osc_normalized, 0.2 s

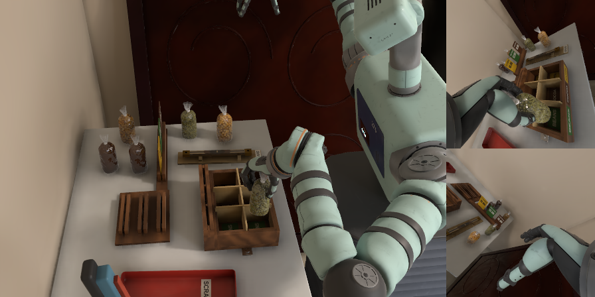R 334 -396 348, 0 0 -100, 100 0 0, 81, tips 13 -10 103, 18 89 104, 3 90 105. L 393 87 154, 1 0 -100, -71 71 -1, 33, tips 12 -15 105, 18 -60 105, 4 -60 105. Base. Camera 545 837 923, -7 -76 -65, -100 9 0

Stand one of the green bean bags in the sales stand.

[0.000, 0.000, 0.000, 0.000, 0.000, 0.000, -1.00, 0.000, 0.000, 0.000, 0.000, 0.000, 0.000, 0.000, 0.000, 0.000, -0.008, 0.002, -0.063, 0.000, 0.000, 0.000, 0.57, 0.000, 0.000, 0.000, 0.000, 0.000, 0.000, 0.000, 0.000, 0.000, 0.000, 0.000, 0.000]
